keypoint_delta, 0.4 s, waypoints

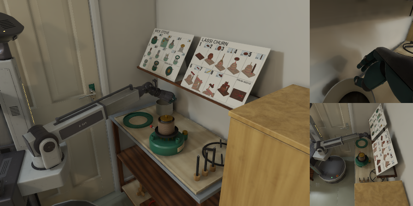R 103 708 1533, 34 74 58, 90 -8 -42, 22, tips 15 29 122, 23 66 123, 6 66 123, -9 31 78, -18 32 70. Base. Camera 845, -1 43 90, 100 3 0

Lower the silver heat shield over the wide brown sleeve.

R505539509503500498495501502t500500500i501500500m500499500r500500500l501500500 B500500500
